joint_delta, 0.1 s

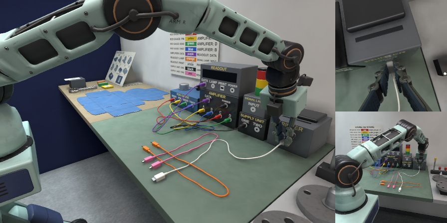R joints 38 64 26 52 -15 47 -22, 735 -301 57, 40 1 -92, 0 -100 -1, 15. Torso joints 304. Base. Camera 131 -537 355, 54 77 -35, 81 -58 -3

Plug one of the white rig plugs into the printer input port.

R488517498468499509501485 B500500500
